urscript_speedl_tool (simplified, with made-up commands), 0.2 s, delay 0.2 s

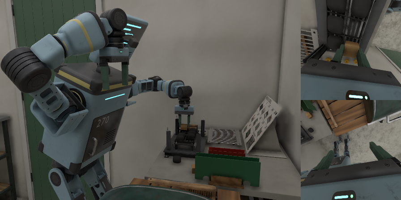R -118 90 823, 0 100 0, -41 0 -91, 110. L 201 419 1436, 0 100 0, -96 0 29, 40. Base. Camera 532, 0 18 98, 100 2 0

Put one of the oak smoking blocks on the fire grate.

right: speedl(in_tool([0.000, 0.000, 0.000, 0.00, 0.00, 0.00]), a=5)
right: rq_move(0)
left: speedl(in_tool([-0.002, 0.000, 0.049, -0.03, -0.03, 0.00]), a=5)
left: rq_move(169)
set_base([0.000, 0.000, 0.00])
